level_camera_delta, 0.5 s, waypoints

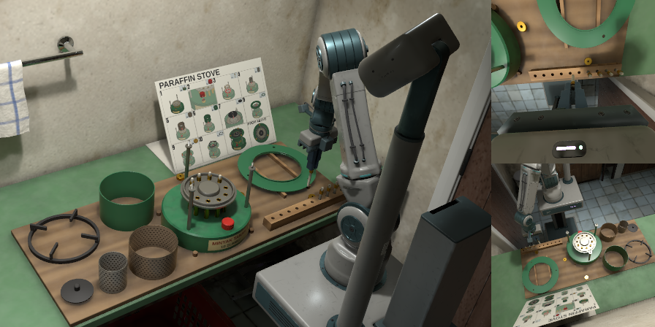R 323 1070 1526, 0 100 0, 80 0 60, 6. Base. Camera 1253, 7 58 81, 99 -12 0

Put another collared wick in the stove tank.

R342412463500500500498 B500500500
